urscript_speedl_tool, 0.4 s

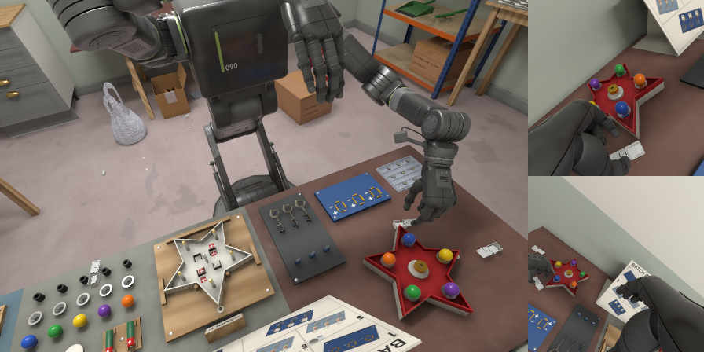R 74 232 440, 0 100 0, 37 0 -93, 96, tips 15 -12 123, 21 106 124, 4 106 125, -13 107 122, -28 104 102. L 324 585 380, -21 98 -1, -3 0 100, 18, tips 15 -24 124, 15 -70 126, 6 -44 74, -10 -40 66, -21 -39 60. Base. Camera 1420, -6 74 67, 100 8 0

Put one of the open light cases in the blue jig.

speedl(in_tool([0.000, 0.000, 0.000, 0.00, 0.00, 0.00]), a=5) # right
rq_move(0) # right
set_thumb([0.000, 0.000, 0.000]) # right
set_index([0.000, 0.000, 0.000]) # right
set_middle([0.000, 0.000, 0.000]) # right
set_ring([0.000, 0.000, 0.000]) # right
set_little([0.000, 0.000, 0.000]) # right
speedl(in_tool([-0.001, -0.001, 0.011, 0.00, 0.00, 0.00]), a=5) # left
rq_move(209) # left
set_thumb([0.000, 0.000, 0.000]) # left
set_index([0.000, 0.000, 0.000]) # left
set_middle([0.000, 0.000, 0.000]) # left
set_ring([0.000, 0.000, 0.000]) # left
set_little([0.000, 0.000, 0.000]) # left
set_base([0.000, 0.000, 0.000])
